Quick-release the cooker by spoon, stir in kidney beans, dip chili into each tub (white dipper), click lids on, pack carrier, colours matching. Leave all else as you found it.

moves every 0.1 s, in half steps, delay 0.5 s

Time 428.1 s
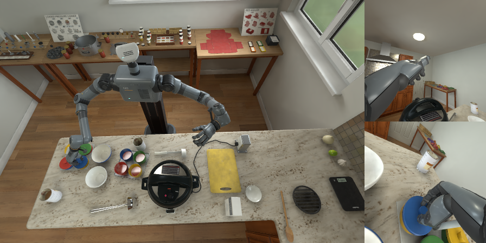C559 R304806350500600500431500427021t517523624i525561625m506560625r486558621e303755457 L515709352413540472507567574000t567405580i527419605m506415611r484421606e540751456

hold
hold
R502476499
R505452496
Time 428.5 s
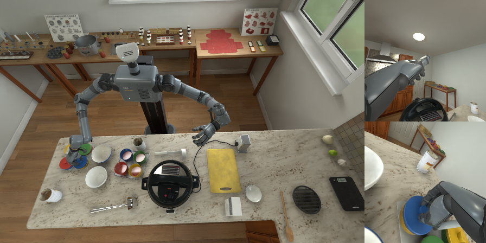C559 R304806350500600500431500427017t516527624i525560625m506561625r487555621e303755457 L515709352413540472507567574000t567405580i527419605m506415611r484421606e540751456

R515434490498498501500
R530430489500496500500
R556444496500490500500
R581466506500482500500e499494492
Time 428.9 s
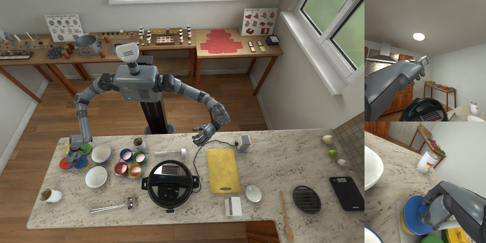C559 R304805350500600501431500427018t516527624i525561625m506561625r487555621e303755457 L515709352413540472507567574000t567405580i527419605m506415611r484421606e540751456

R595482513500478500500t503515496e500500496
R598484516500478500500e503504492
R601486517501478497500t502514497
R601486517501476497500t502513497
